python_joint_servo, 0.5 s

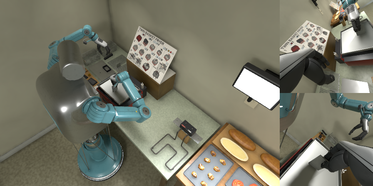R joints 56 22 -64 119 64 -72 -5, 338 42 1040, 4 7 -100, 5 100 7, 0, tips 14 41 124, 21 51 126, 5 54 125. L joints 47 68 -27 109 93 -77 -19, 442 320 1132, 0 0 -100, -64 77 0, 34, tips 15 -22 125, 21 -71 126, 4 -71 125. Torso joints 396. Base. Camera -139 -799 2139, 41 47 -78, 75 -66 -1
right.servo_j([0.982, 0.391, -1.117, 2.071, 1.115, -1.257, -0.093])
right.gripper.move(0.000)
right.move_thumb(0.014, 0.041, 0.124)
right.move_index(0.021, 0.051, 0.126)
right.move_middle(0.005, 0.054, 0.125)
left.servo_j([0.826, 1.189, -0.467, 1.906, 1.620, -1.349, -0.329])
left.gripper.move(0.034)
left.move_thumb(0.015, -0.022, 0.125)
left.move_index(0.021, -0.071, 0.126)
left.move_middle(0.004, -0.071, 0.125)
torso.move(0.396)
base.move(0.000, 0.000, 0.000)

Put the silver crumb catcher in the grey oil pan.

right.servo_j([0.904, 0.410, -1.157, 2.025, 1.066, -1.170, -0.173])
right.move_thumb(0.023, 0.089, 0.091)
right.move_index(0.018, 0.016, 0.103)
right.move_middle(0.005, 0.037, 0.114)
